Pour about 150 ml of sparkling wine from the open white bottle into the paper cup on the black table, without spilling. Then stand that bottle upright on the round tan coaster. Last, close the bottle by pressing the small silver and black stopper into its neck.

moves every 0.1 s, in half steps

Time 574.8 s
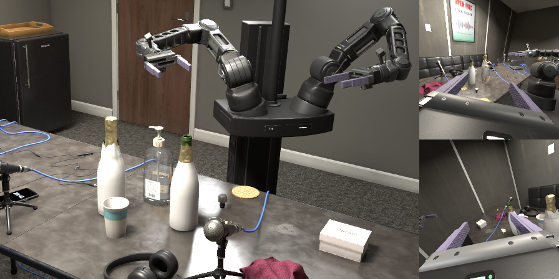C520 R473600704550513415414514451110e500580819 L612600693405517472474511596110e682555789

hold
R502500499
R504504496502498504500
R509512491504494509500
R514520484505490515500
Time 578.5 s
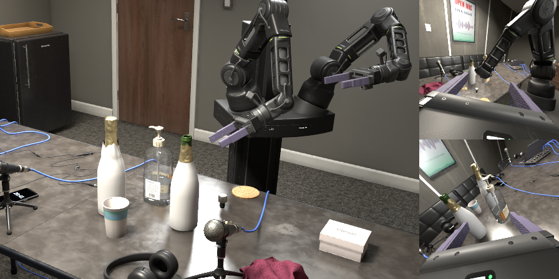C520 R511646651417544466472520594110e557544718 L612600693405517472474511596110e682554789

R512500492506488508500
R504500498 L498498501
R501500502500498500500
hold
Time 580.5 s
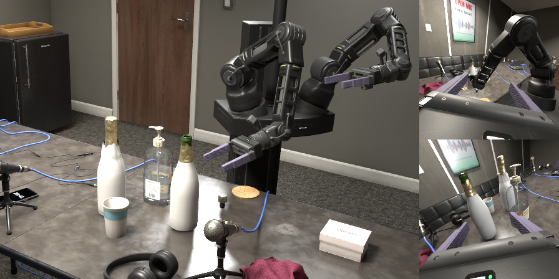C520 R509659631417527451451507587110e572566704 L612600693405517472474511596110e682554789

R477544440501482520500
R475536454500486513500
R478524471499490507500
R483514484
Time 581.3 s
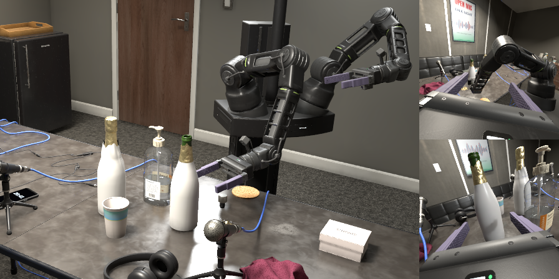C520 R503668619420517442441500581110e575582696 L612600693405517472474511596110e682555789

hold
R489500496
R479504488
R462510474
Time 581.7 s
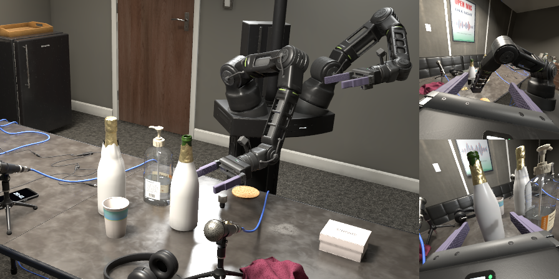C520 R501668618420517442441500581110e574583695 L612600693405517472474511596110e682555789

R449514465
R443516462
R444514461500500500500
R449512465
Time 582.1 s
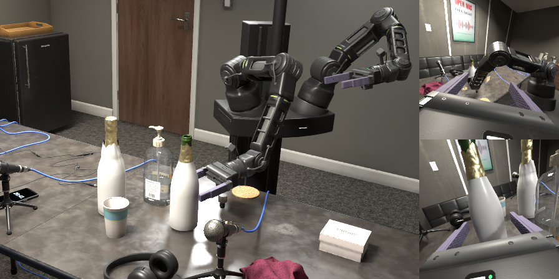C520 R490672609420517442442500581110e568590689 L612600693405517472474511596110e682555789

R456512471
R467508479
R478504487
R487500493
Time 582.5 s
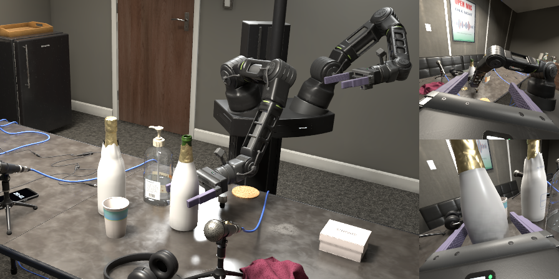C520 R482674604420517442441500581110e563594685 L612600693405517472474511596110e682555789

hold
hold
R501500502500500500460
R501500502500500500460
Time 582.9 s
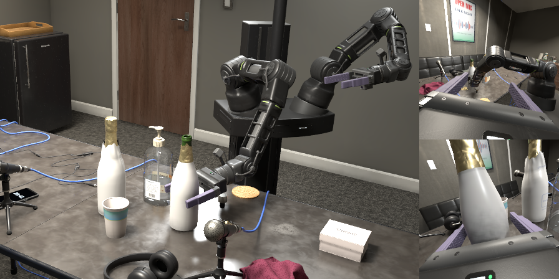C520 R482674604420517442441500581110e563594685 L612600693405517472474511596110e682555789

R499498503500500500460
hold
hold
hold
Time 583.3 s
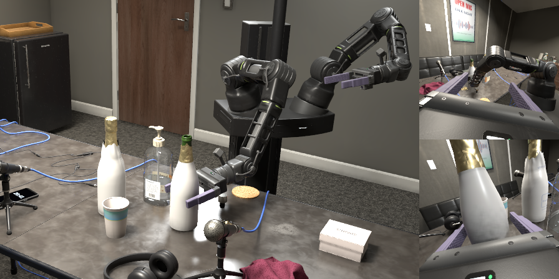C520 R482674604420517442441500581106e563594685 L612600693405517472474511596110e682555789

R498500501500500500460
R498500501500500500460
R499500503500500500460
R496500504500500500490
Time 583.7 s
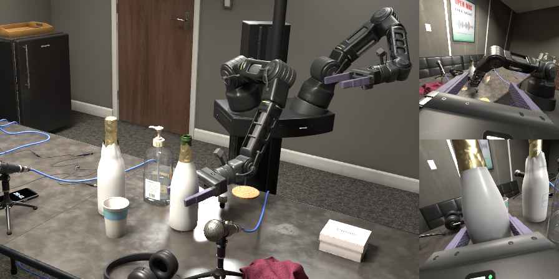C520 R482674603420517442441500581085e563594685 L612600693405517472474511596110e682555789

R496500504500500500490
R496500504500500500490
hold
hold
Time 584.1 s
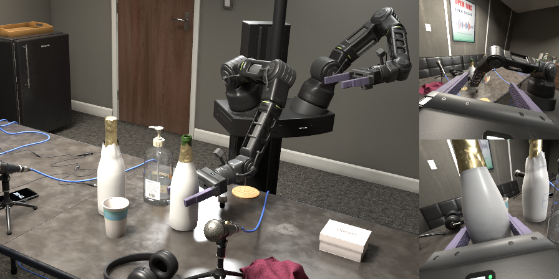C520 R482674603420517442441500581085e563594685 L612600693405517472474511596110e682555789

hold
hold
R496490504
R496478504499502498500
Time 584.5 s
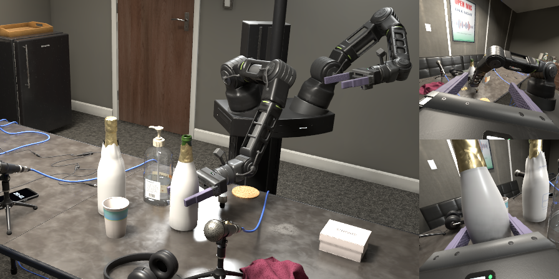C520 R482674604421517442441500581085e563594685 L612600693405517472474511596110e682555789

R495456498499502494500
R497436490497502490500
R499438485495504480500
R498458479494506470500
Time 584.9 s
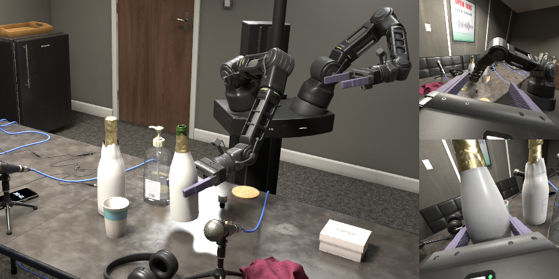C520 R481665602421525444443506582085e560582687 L612600693405517472474511596110e682554790

R495476473492506466500
R495490471491504464500
R495498469494504465500
R497502468495506464500
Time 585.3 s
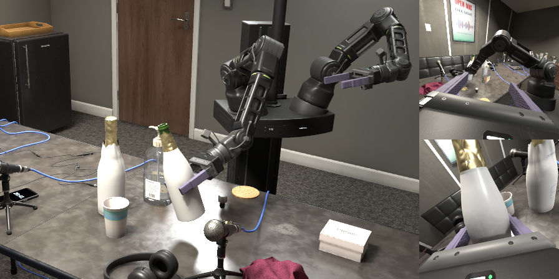C520 R480664595428542445451525584085e550574687 L612600693405517472474511596110e682555790

R498506470494506465500
R501508470493504463500
R501510470493504463500
R501508470494506465500
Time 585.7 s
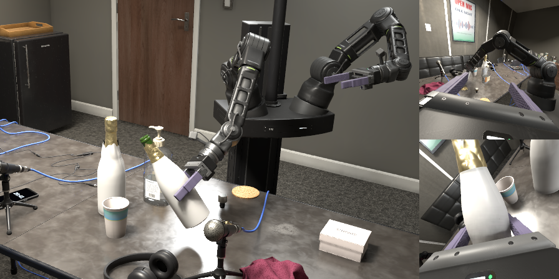C520 R479668588440559446464540584085e539572686 L612600693405517472474511596110e682554790

R501510470494506465500
R501508470493504463500
R501508470494504465500
R501504470495504471500
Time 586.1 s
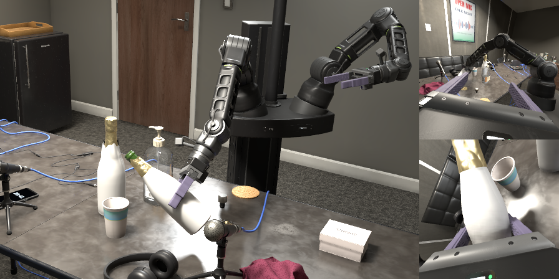C520 R478672581452569446478550584085e523574685 L612600693405517472474511596110e682554790

R504500476495502480500
R503496483495500489500
R505494493
R504490500
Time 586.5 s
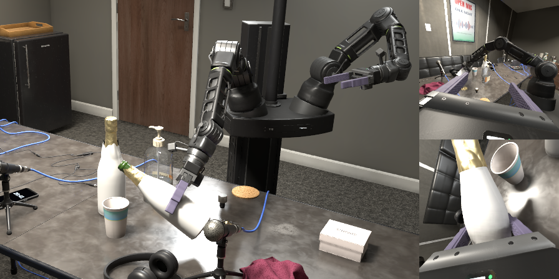C520 R477674576460573445486554583085e517578684 L612600693405517472474511596110e682554790

hold
hold
hold
hold
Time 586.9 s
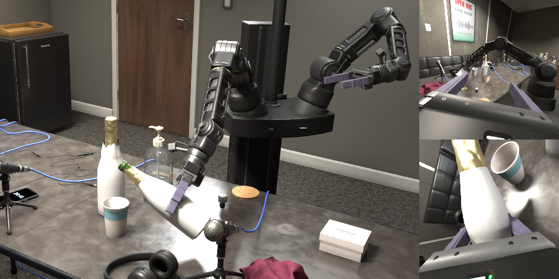C520 R477674576460573445485554583085e517578684 L612600693405517472474511596110e682554790

R506488504
R509488504
hold
hold
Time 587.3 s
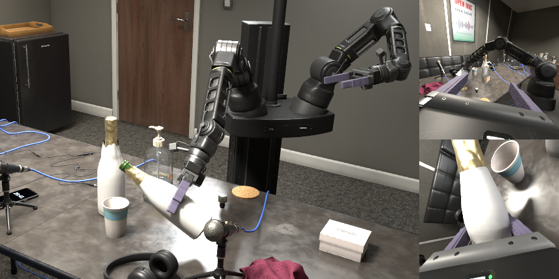C520 R478674576460573445485554583085e518578684 L612600693405517472474511596110e682554790

hold
R506492504499500494500
R513496503498500487500
R518502500495500480500
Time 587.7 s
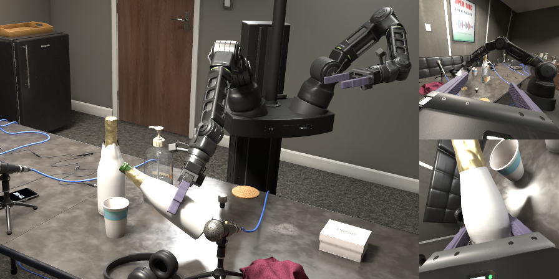C520 R479675576463574445488555582085e516578685 L612600693405517472474511596110e682554790

R523508497492500475500
R522510495493500472500
R519508497493500472500
R515502499493500477500
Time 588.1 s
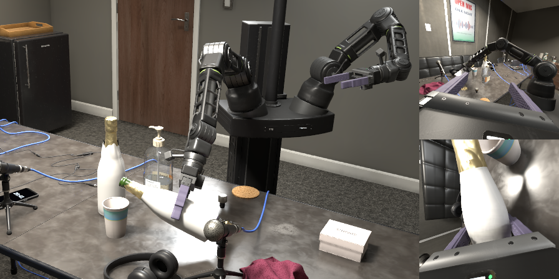C520 R483679574478578441499560580085e507580686 L612600693405517472474511596110e682554790

R513496500494500479500
R512488501496500482500
R507480501495500485500
R509474500496500487500
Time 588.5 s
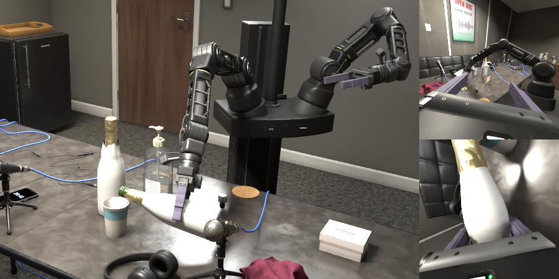C520 R485680574488578438507563577085e500582688 L612600693405517472474511596110e682554790

R505476502497500490500
R505478502498500492500
R504482504497500495500
R503484505498500496500
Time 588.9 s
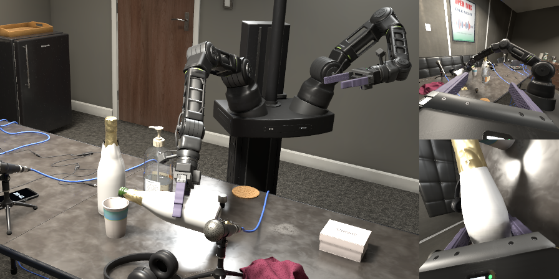C520 R486677573492577437510563577085e497582690 L612600693405517472474511596110e682555790

hold
hold
hold
R502488504
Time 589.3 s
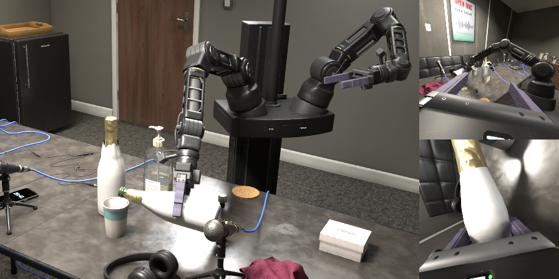C520 R486677573493577437511563577085e496582690 L612600693405517472474511596110e682555790

hold
hold
hold
R502490504499500498500
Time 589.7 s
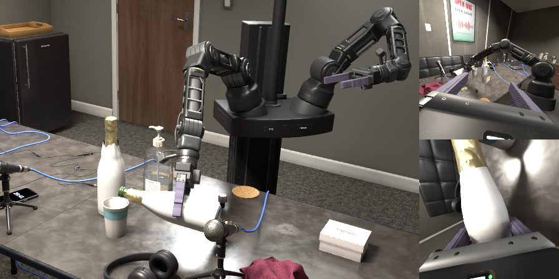C520 R486677573493577437511563577085e496582690 L612600693405517472474511596110e682554790

hold
R503488505
R503488505
hold
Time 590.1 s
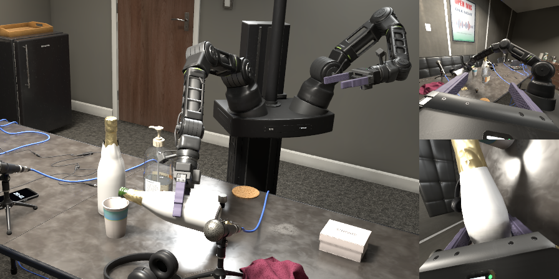C520 R486677573493577437511563577085e496582690 L612600693405517472474511596110e682554790

hold
hold
hold
hold
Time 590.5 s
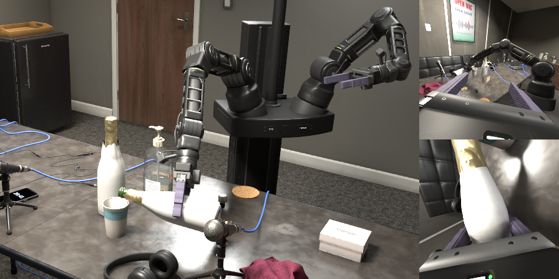C520 R486677573493577437511563577085e496582690 L612600693405517472474511596110e682554790

hold
hold
hold
hold
